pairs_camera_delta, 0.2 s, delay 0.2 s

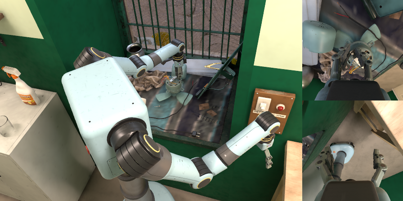R 456 235 1201, 12 67 73, 43 63 -65, 104. L 177 -157 1759, 13 66 74, 9 73 -68, 16. Camera 1342, -12 -67 -73

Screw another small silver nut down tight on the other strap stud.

R: position x=+0 y=+0 z=+0 | L: position x=-1 y=-4 z=+3 rotation rx=-3.6 ry=-18.7 rz=-20.7 grip=-7
